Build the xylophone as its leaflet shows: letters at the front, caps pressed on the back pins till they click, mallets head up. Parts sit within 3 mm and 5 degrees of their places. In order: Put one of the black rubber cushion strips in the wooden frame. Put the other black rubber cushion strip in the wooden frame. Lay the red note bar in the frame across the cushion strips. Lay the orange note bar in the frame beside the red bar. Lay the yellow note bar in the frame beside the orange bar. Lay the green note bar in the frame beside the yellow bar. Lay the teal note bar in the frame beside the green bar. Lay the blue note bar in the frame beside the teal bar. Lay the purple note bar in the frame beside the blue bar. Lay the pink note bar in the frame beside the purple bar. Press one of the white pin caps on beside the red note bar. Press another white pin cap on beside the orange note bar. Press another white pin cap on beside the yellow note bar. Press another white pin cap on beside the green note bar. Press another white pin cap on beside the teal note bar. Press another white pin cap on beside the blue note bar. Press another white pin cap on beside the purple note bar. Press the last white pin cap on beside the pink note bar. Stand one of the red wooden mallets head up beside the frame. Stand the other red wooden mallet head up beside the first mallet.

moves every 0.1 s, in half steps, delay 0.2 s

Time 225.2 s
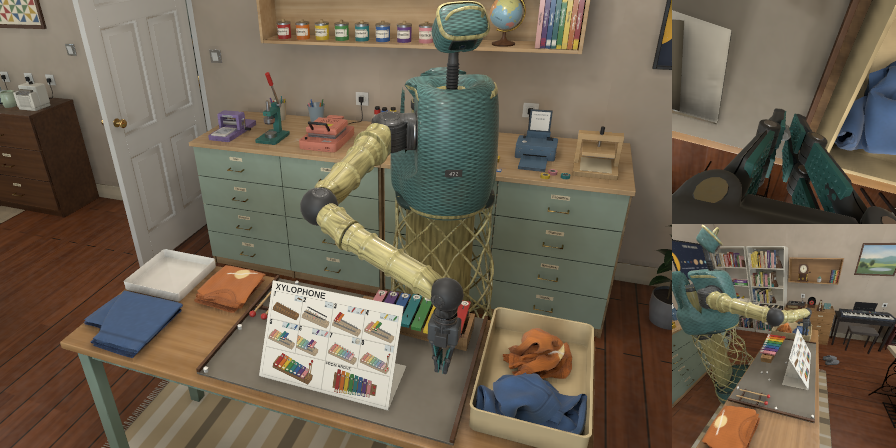C528 R564775554500600500593500464009e480694629

R533478594
R536490597
R535500594e469490518
R537514593e477500515
R537526593e482506513
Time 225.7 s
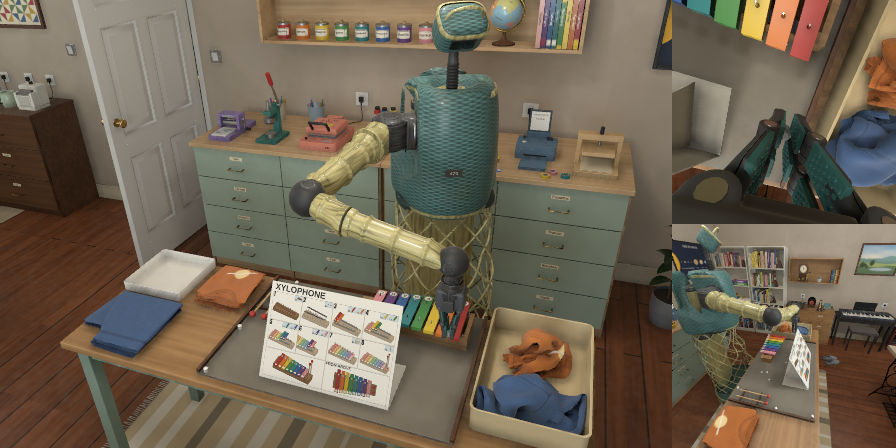C528 R573768580500600500593500464009e471689634

R536536586e490512509
R531544580e495518507
R524544560
R519540541
R512536524
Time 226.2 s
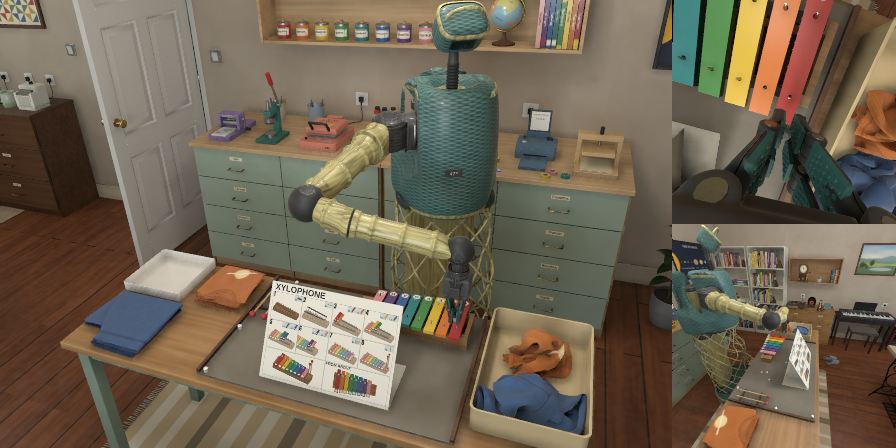C528 R582776605500600501593500464009e470694635

R508534514
R504522506
hold
hold
hold
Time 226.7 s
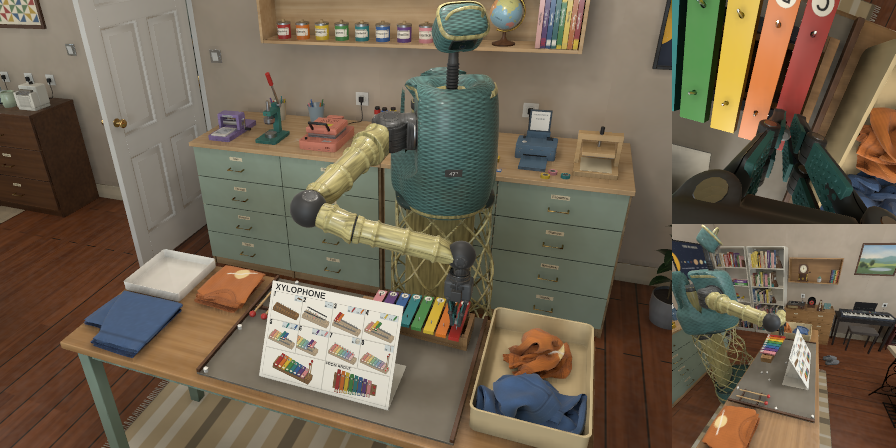C528 R584783610500600501593500464009e471699635

hold
R503502499
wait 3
R501506498
R501510498
R501514496
R501514496
